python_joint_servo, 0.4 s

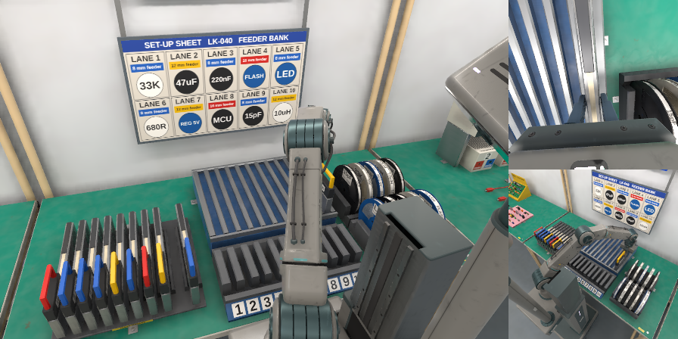R joints 113 50 -14 65 11 66 -32, -264 -560 100, -1 0 -100, -100 6 1, 27. Torso joints 493. Base. Camera 283 298 827, -30 -76 -58, -94 35 3
arm.servo_j([1.968, 0.869, -0.238, 1.140, 0.191, 1.152, -0.567])
arm.gripper.move(0.027)
torso.move(0.493)
base.move(0.000, 0.000, 0.000)

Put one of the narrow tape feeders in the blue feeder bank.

arm.servo_j([1.967, 0.826, -0.247, 1.074, 0.183, 1.261, -0.558])
